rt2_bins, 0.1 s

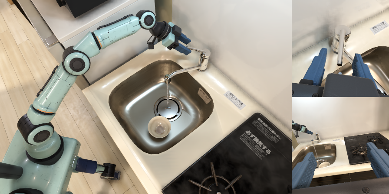R 165 -195 1200, 73 68 -7, 68 -73 5, 94. L 497 605 1008, 74 6 -67, 8 -100 0, 50. Camera 485 13 1667, -17 44 -88, 98 16 -11

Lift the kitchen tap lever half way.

0 128 128 128 128 128 128 0 118 125 135 128 128 128 84
